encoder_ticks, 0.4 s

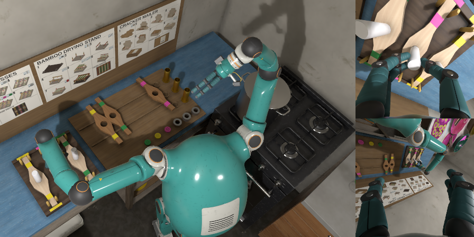R joints 169 53 -50 79 -37 93 154, 181 37 636, 0 67 -75, -64 58 51, 126, tips 0 -75 146, 12 74 147, -12 74 147. L joints 117 135 -102 98 -77 84 130, 279 637 121, 2 -1 -100, -81 59 -2, 18, tips 0 19 145, 12 -17 146, -12 -17 147. Torso joints 399. Base. Camera -487 497 1600, 48 -28 -83, -32 -94 13
3971,2648,1474,2950,1632,3104,3801,126,0,-75,146,12,74,147,-12,74,147,3385,3587,884,3165,1171,3006,3524,18,0,19,145,12,-17,146,-12,-17,147,399,0,0,2048

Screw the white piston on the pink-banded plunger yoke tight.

3975,2646,1474,2944,1631,3107,3801,126,0,-75,146,12,74,147,-12,74,147,3409,3581,874,3155,1172,3030,2908,3,0,1,138,12,-5,142,-12,-4,142,397,0,0,2048
